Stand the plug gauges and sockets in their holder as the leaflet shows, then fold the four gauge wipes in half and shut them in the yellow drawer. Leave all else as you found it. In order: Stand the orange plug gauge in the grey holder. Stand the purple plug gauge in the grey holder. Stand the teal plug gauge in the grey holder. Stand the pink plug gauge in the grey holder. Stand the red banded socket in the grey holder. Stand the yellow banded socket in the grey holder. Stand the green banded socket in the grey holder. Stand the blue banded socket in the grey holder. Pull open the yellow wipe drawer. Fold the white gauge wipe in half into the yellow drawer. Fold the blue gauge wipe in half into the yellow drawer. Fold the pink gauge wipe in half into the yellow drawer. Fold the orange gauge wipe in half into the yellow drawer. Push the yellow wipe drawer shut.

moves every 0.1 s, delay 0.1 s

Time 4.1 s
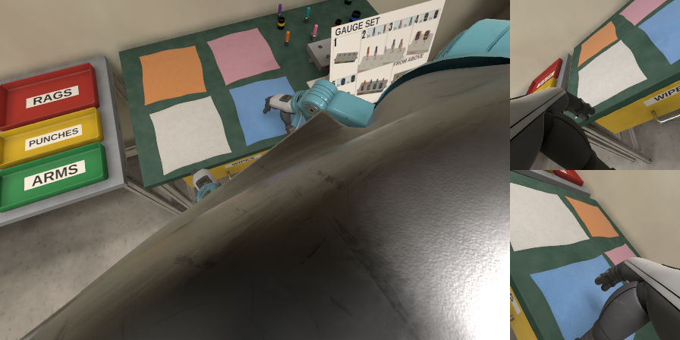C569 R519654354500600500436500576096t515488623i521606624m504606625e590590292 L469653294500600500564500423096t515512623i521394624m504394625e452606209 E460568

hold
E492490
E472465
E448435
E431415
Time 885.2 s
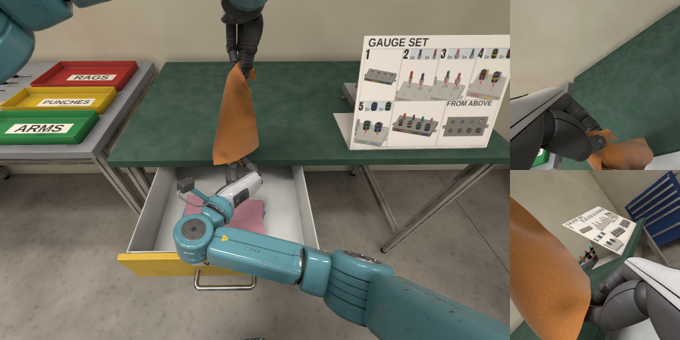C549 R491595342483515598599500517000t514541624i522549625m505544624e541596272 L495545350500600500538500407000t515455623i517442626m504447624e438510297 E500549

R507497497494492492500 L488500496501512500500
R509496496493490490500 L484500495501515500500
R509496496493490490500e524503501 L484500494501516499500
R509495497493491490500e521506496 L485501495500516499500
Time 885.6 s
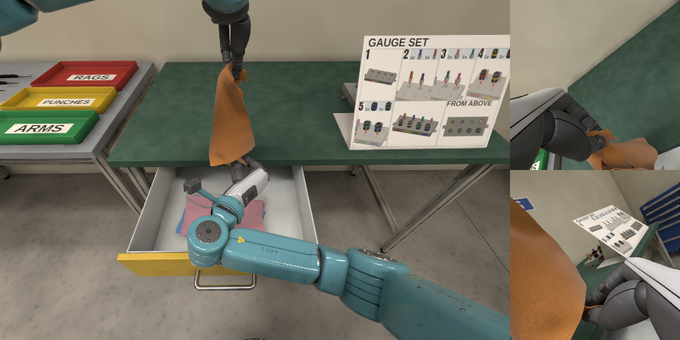C549 R494594340474526593595489530000t514542624i522549625m505544624e551597274 L489545348501600501519501402000t515455623i517442626m504447624e427511296 E500549

R509495497493491490500e518507493 L485501495500516499500
R508495497493490490500e517507494 L485502495500516500500
R508494497493490490500e518503498 L485503494501516500500
R508493497493491490500 L486503494501516499500
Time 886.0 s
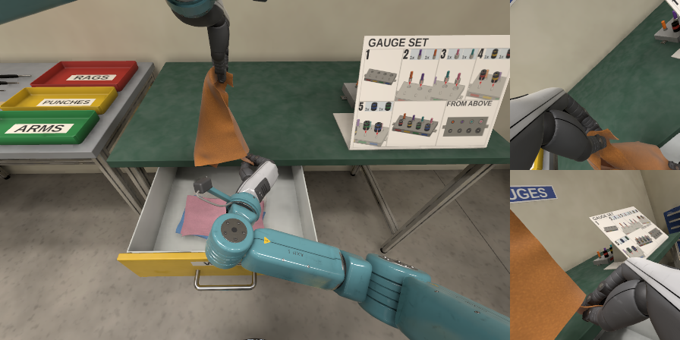C549 R497593338466540585588480544000t514542624i522549625m505544624e558599272 L483546346501600502496502400000t515455623i517442626m504447624e414514294 E500549

R507492497493491490500 L486503495501515499500
R507492497493490490500 L486504495500515499500e475508491
R507492498493490490500 L487504495500516500500e476508490
R506492498493491490500 L487504494501516500500e478508490
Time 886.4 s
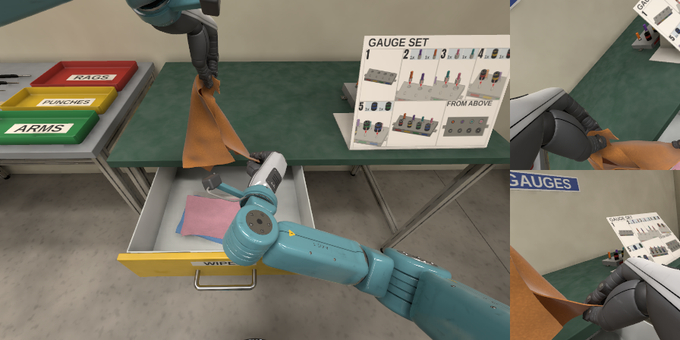C549 R500590337462554575577473558000t514543624i522550625m505545624e566597274 L478548344503600503473503404000t515455623i517442626m504447624e404518290 E500549

R506492498493491490500 L487505494501516499500
R506492498492490490500 L486506495500516499500
R505491498492490490500 L487506495500515500500
R505490498493491490500 L488506494500515500500
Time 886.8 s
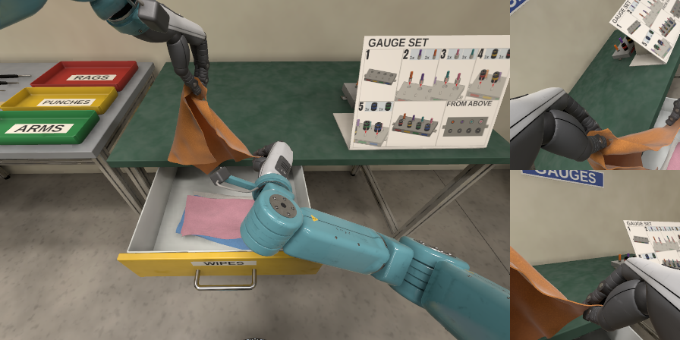C549 R502587336461567563564470571000t514543624i522550626m505545624e570593278 L472550341504600503452505412000t515455623i517442626m504447624e396523286 E500549

R505490498493491490500 L488506494500516499500
R504490498492490490500 L488507494500516499500
R504490498492490490500e507485513 L488507494501516499500
R504490498493491490500 L489507494501516500500
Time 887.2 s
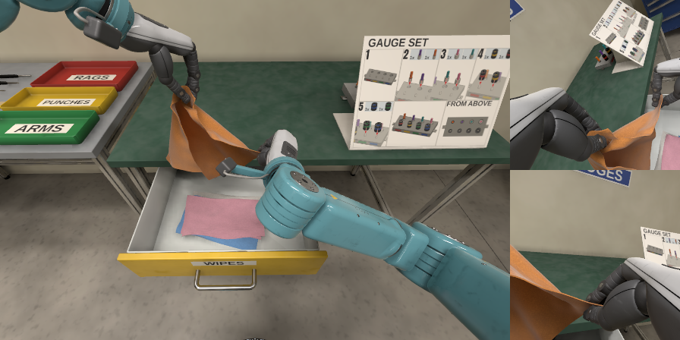C549 R504583334464578550549470582000t514544623i522550626m505545624e573588282 L467553339506600503433506426000t516455623i517442626m504447624e390528282 E500549

R503489498493491490500 L489507494501515500500
R502489498493490490500 L489508494500515499500
R502489498492490490500e504479515 L489508494500516499500
R502489499492491490500e503478515 L490508495500516500500
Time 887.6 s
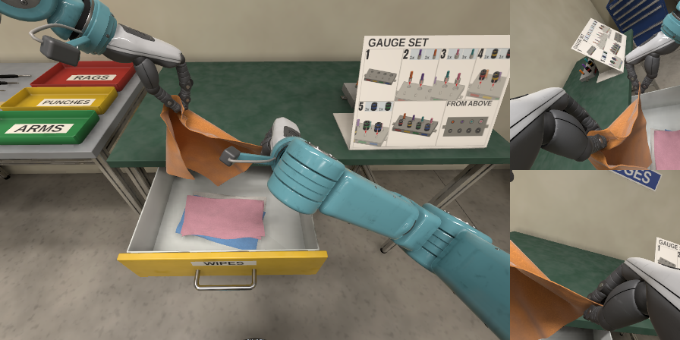C549 R505579333470588537532472591000t514544623i522550626m505545624e575582288 L463556336508600502418507443000t516455623i517442626m505447624e386532279 E500549

R502488499493491490500e500480513 L491509495501516500500
R501488498493490490500 L491509494501516499500
R500488498492490490500 L490509493501516499500
R500488499492490490500 L491509494500516500500
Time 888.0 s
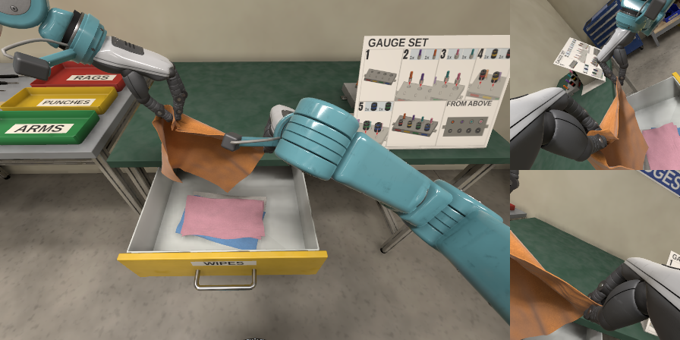C549 R506575332479595524516479596000t514544623i522550626m505546625e574574293 L459559334509600502408509463000t516455623i517442626m505447624e384536278 E500549

R500488499493490490500e498476512 L492510494500515500500
R499488498493490490500e500470514 L493510494501515500500
R499487498493491490500e500467513 L493510494501516500500e500504500
R498487499492491489500e499467511 L493510494501516500500
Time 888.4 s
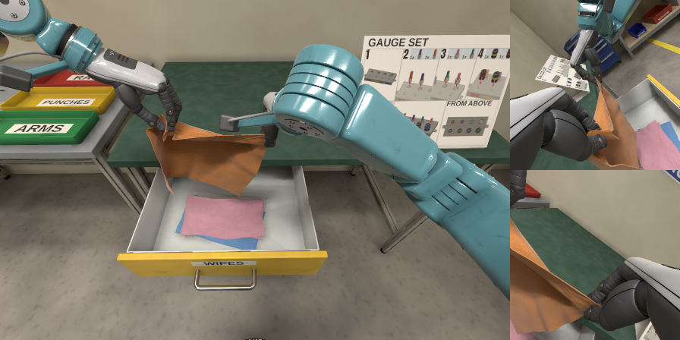C549 R506569330491599512499488599000t514544623i523550626m505546625e573562298 L456563331510600501402510485000t516455623i517442626m505447624e384539278 E500549

R498488499493491490500e498469509 L495510494500515500500
R498493499495494494500e500481505 L497507496500509500500
hold
hold
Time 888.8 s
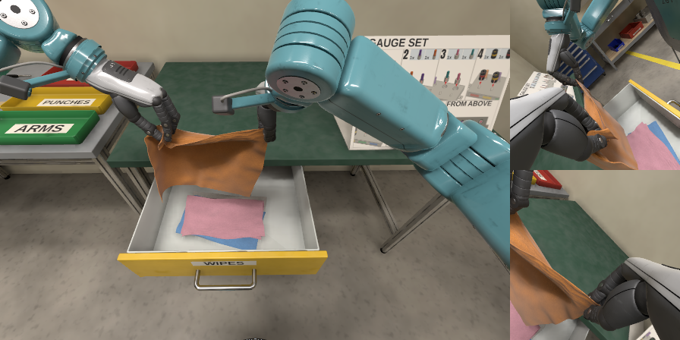C549 R506567330500600504490496599000t514544623i523551626m505545624e573554300 L455566329510599500401510499000t516455623i517442626m505447624e385540278 E500549

R501500500 L499500500
hold
L499500500
hold
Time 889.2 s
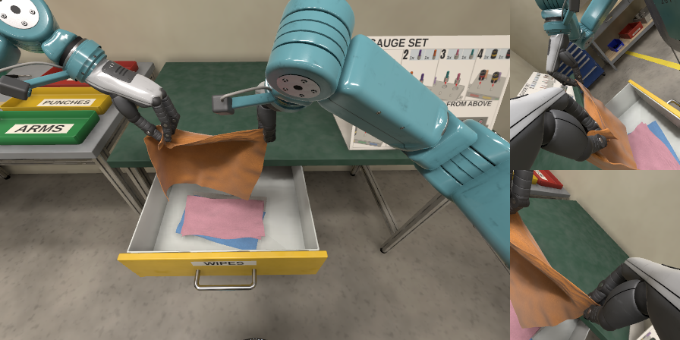C549 R506567330500600504490496599000t514544623i523551626m505545624e573554300 L455567329510599500401510499000t516455623i517442626m505447624e385540278 E500549

hold
hold
hold
hold
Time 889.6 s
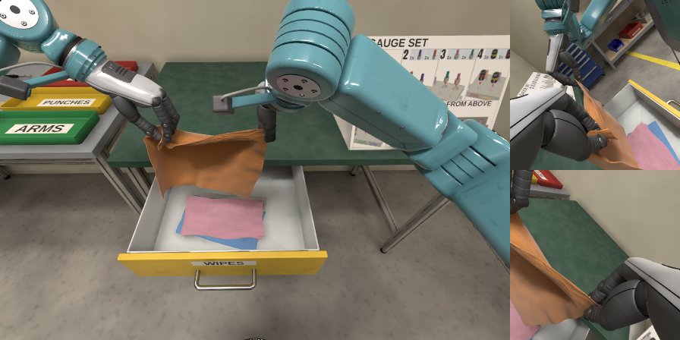C549 R506567330500600504490496599000t514544623i523551626m505545624e573554300 L455567329510599500401510499000t516455623i517442626m505447624e385540278 E500549

hold
hold
hold
hold
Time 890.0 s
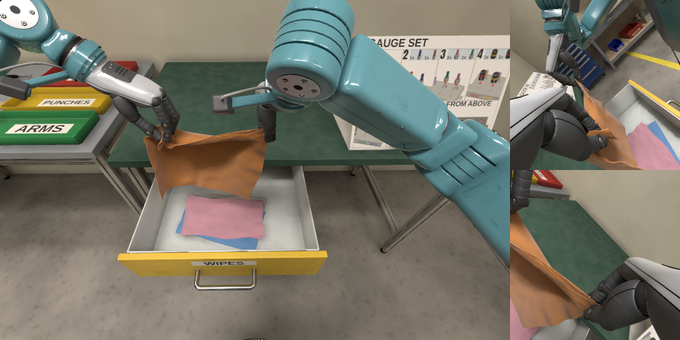C549 R506567330500600504490496599000t514544623i523551626m505545624e573554300 L455567329510599500401510499000t516455623i517442626m505447624e385540278 E500549

hold
hold
hold
hold
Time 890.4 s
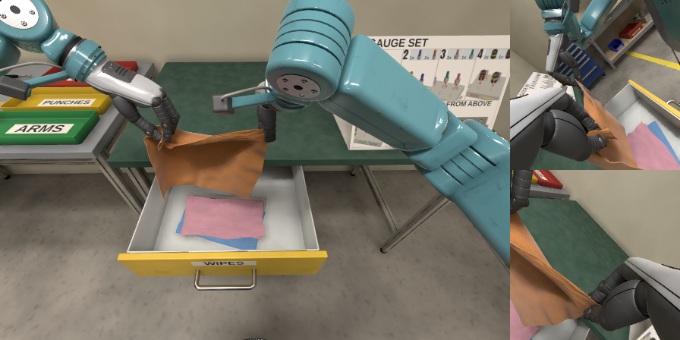C549 R506567330500600504490496599000t514544623i523551626m505545624e573554300 L455567329510599500401510499000t516455623i517442626m505447624e385540278 E500549

hold
hold
hold
hold
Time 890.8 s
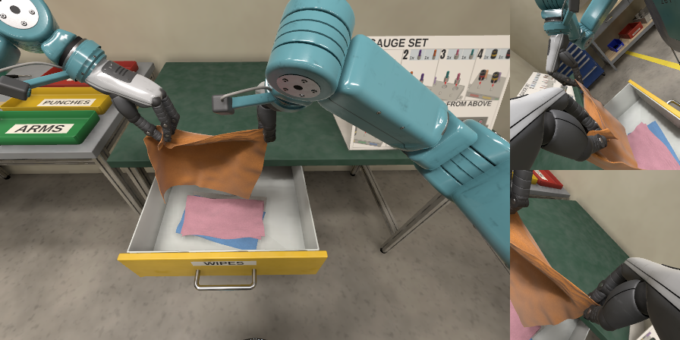C549 R506567330500600504490496599000t514544623i523551626m505545624e573554300 L455567329510599500401510499000t516455623i517442626m505447624e385540278 E500549

hold
R500507496e505500500 L500511495
R500514492e509498499 L500521491
R500518490e511497499 L500527488
R500517490e511496499 L500526488
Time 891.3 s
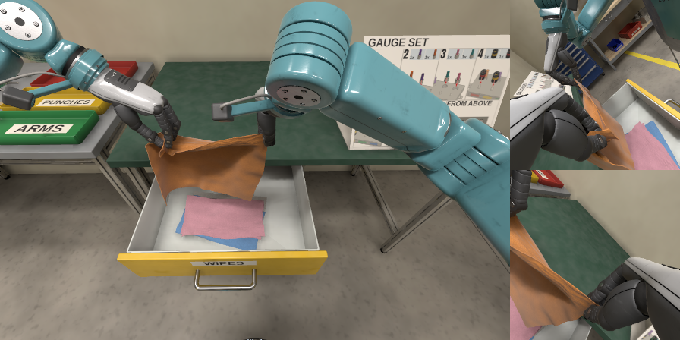C549 R506570328500600505490495599000t514544623i523550626m505545624e575553300 L455572327510599500401510499000t516455623i517442626m505447624e382543275 E500549

R500518489e510496499 L500527488
R500518490e509495499 L500527488
R500518489e508495499 L500527488
R501517490e507495499 L500526488
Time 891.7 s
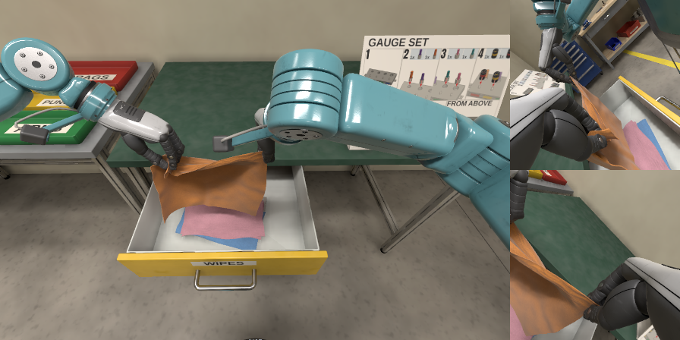C549 R505577323500600505490495599000t514544623i523551626m505545624e579551300 L455583322510599500401510499000t516455623i517442626m505447624e380547271 E500549

R500514492e506495499 L500521490
R500512494e504496499 L500516493
R500510496e503497500 L500514495
R501510497e503498500 L500514494
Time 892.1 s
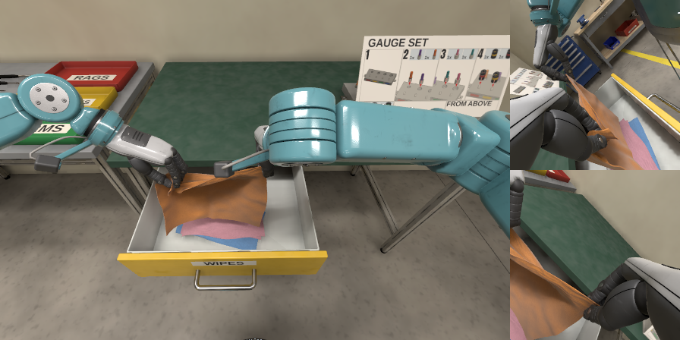C549 R505583320500600505490495599000t514544623i523551626m505545624e580549300 L456591318510599500401510499000t516455623i517442626m505447624e378549269 E500549

R500510497e502502499 L500514494
R500510496e501504499 L499513494
R500510495 L499513495
R500509496 L499512495
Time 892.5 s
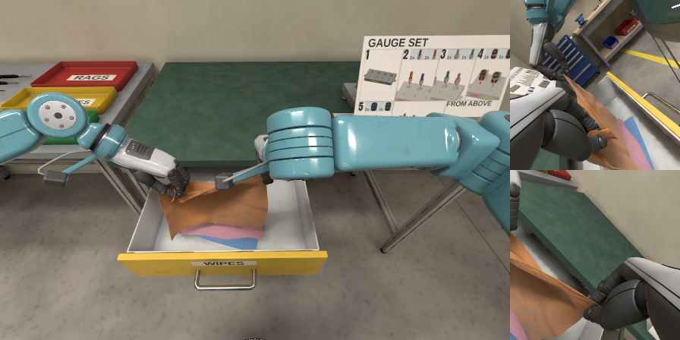C549 R505587319500600505490495599000t514544623i523551626m505545624e580550300 L456596316510599500401510499000t516455623i517442626m505447624e378551267 E500549

R500506498 L500508497
hold
hold
R501500500
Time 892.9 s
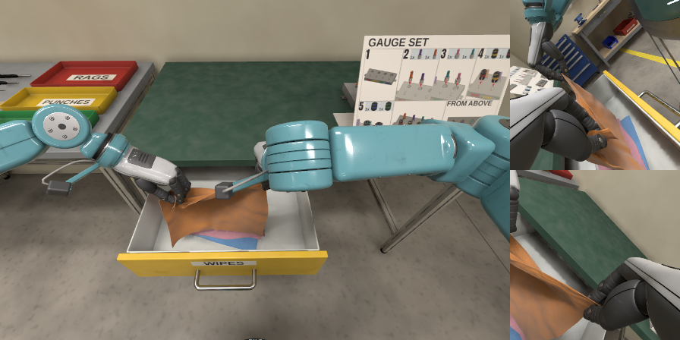C549 R505589318500600505490495599000t514544623i523551626m505545624e580551299 L456599315510599500401510499000t516455623i517442626m505447624e377551267 E500549

hold
hold
hold
hold
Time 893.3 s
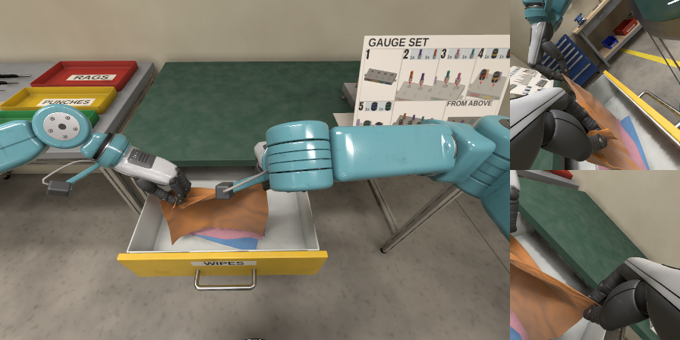C549 R505589318500600505490495599000t514544623i523551626m505545624e580551299 L456599315510599500401510499000t516455623i517441626m505447624e377551267 E500549

hold
hold
hold
hold
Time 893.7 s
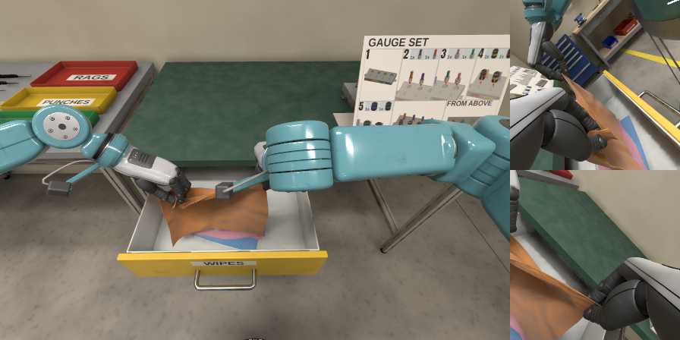C549 R505589318500600505490495599000t514544623i523551626m505545624e580551299 L456599315510599500401510499000t516455623i517441626m505447624e377551267 E500549

hold
hold
hold
hold
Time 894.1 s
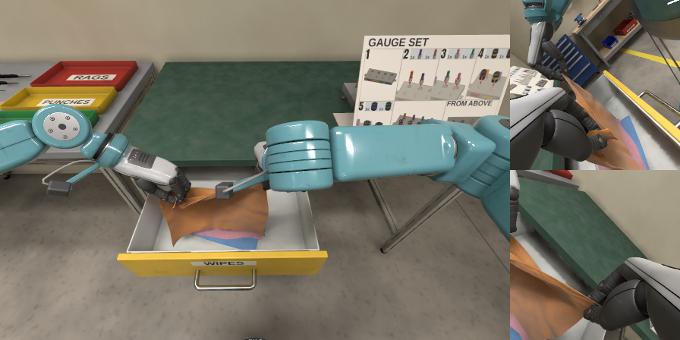C549 R505589318500600505490495599000t514544623i523551626m505545624e580551299 L456599315510599500401510499000t516455623i517441626m505447624e377551267 E500549

hold
hold
hold
hold
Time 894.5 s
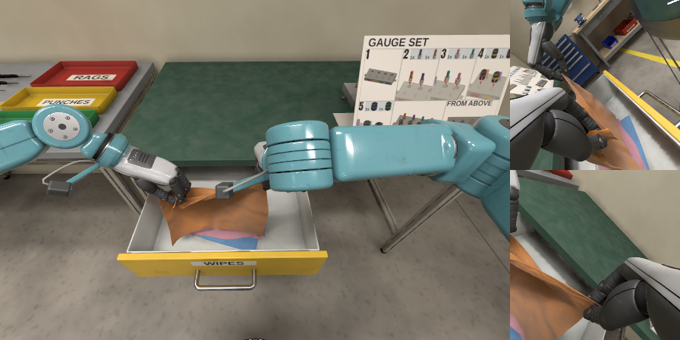C549 R505589318500600505490495599000t514544623i523551626m505545624e580551299 L456599315510599500401510499000t516455623i517441626m505447624e377551267 E500549

hold
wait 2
R500502501 L499504503
R500503502 L500508506
R500504502 L501510508
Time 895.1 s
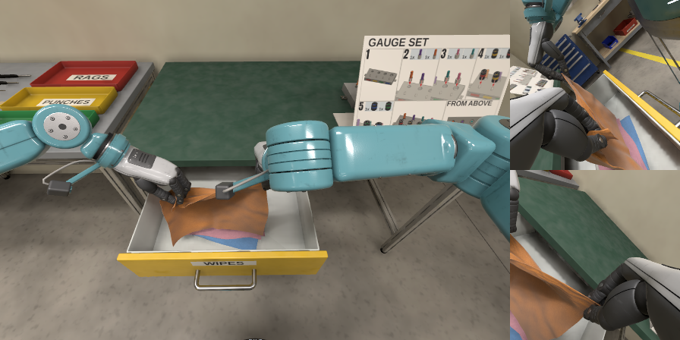C549 R505589318500600505490495599000t514544623i523551626m505545624e580551299 L456600315510599500401510499000t516455623i517442626m505447624e378552267 E500549

R500504502 L501510508
R500504502 L500510508
R500504503 L500510508
R500506505 L500511508
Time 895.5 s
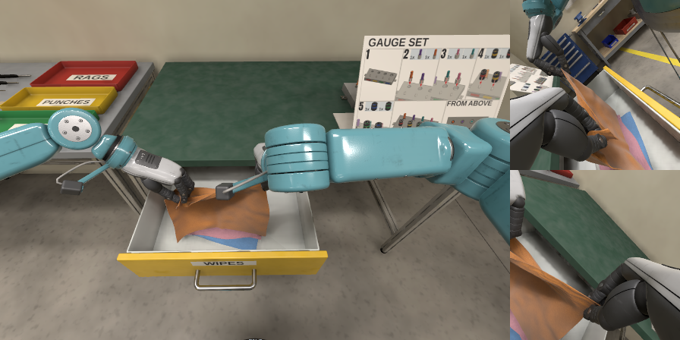C549 R505591319500600504490496599000t514544623i523551626m505545624e580552299 L456604319510599500401510499000t516455623i517442626m505447624e380554270 E500549

R501508506 L500512509
R501510507 L499512509
R501510508 L498512509
R500510508 L499512510
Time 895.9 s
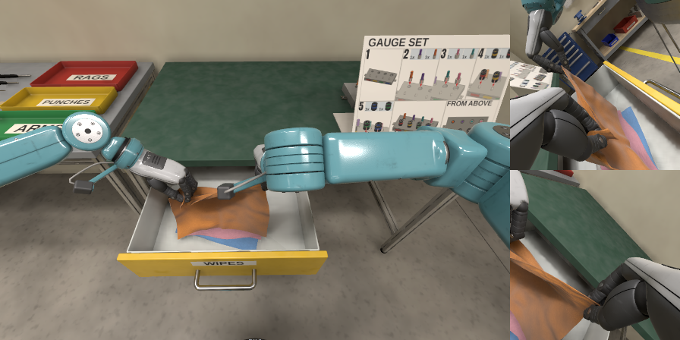C549 R505594321500600504490496599000t514544623i523551626m505545624e581554299 L457608322510599500401510499000t516455623i517442626m505447624e382557272 E500549

R501510508 L499512510
R501511511502500501500 L499512511
R501512514503500501500 L499513511
R500514516503500500500 L498514512
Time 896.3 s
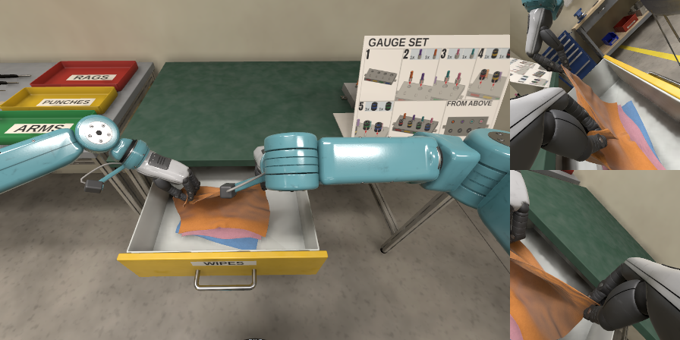C549 R505598325500600506490494599000t514544623i523551626m505545624e581556298 L457613326511599500401511499000t516455623i517442626m505447624e385559274 E500549

R500514516503500500500e501503499 L498514513500500501500
R500514516503500500500 L499514513
R501512515503500501500 L499513511
R501508509 L499508507
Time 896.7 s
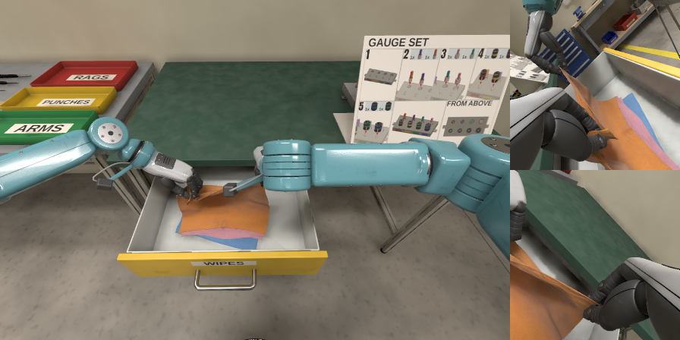C549 R505604332500600509490491599000t514544623i523551626m505545624e581558298 L457618331510599500401510500000t516455623i517442626m505447623e389562277 E500549

hold
R500501501501500500500 L499501501
hold
R500500500
